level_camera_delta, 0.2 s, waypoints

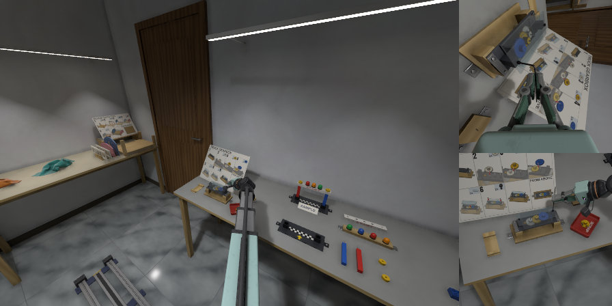R 0 638 937, -45 47 76, -25 -88 40, 2. Camera 771, 0 40 92, 100 0 0

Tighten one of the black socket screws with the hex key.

R502501495499520500498
